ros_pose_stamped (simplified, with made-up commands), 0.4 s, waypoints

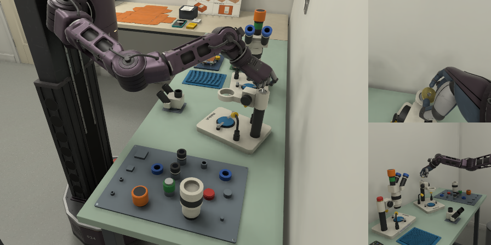R 675 -85 222, 13 45 -89, 96 -29 0, 17, tips 13 18 91, 15 59 92, 5 38 54, -9 36 47, -19 35 43. Base. Camera 672 -919 651, -23 78 -59, 96 28 0
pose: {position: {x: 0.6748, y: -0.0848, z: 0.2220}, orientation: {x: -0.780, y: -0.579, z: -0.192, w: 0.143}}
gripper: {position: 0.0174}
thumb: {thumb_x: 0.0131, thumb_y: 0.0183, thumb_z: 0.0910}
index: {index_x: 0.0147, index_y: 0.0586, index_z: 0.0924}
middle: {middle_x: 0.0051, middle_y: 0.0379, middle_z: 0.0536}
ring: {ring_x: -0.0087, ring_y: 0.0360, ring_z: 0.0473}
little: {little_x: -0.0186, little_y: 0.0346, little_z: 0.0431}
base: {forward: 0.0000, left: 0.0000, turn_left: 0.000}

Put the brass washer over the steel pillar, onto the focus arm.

pose: {position: {x: 0.6851, y: -0.0770, z: 0.2079}, orientation: {x: -0.768, y: -0.593, z: -0.194, w: 0.145}}
gripper: {position: 0.0021}
thumb: {thumb_x: 0.0130, thumb_y: 0.0219, thumb_z: 0.0891}
index: {index_x: 0.0155, index_y: 0.0524, index_z: 0.0902}
middle: {middle_x: 0.0051, middle_y: 0.0380, middle_z: 0.0535}
ring: {ring_x: -0.0088, ring_y: 0.0361, ring_z: 0.0470}
little: {little_x: -0.0183, little_y: 0.0346, little_z: 0.0431}
base: {forward: 0.0000, left: -0.0005, turn_left: 0.000}
